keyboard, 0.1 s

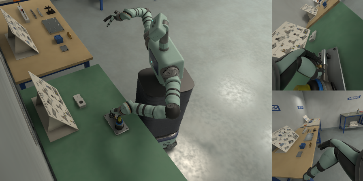R -157 1087 1697, -72 62 -32, -31 13 94, 81, tips 13 -10 103, 18 89 104, 3 90 105. L -39 1358 974, 1 100 0, 93 -1 -37, 15, tips 15 -26 103, 20 -55 105, 4 -53 103. Base. Camera 2235, 6 74 67, 100 -8 0

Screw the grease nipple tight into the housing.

L> d1 q10 z3
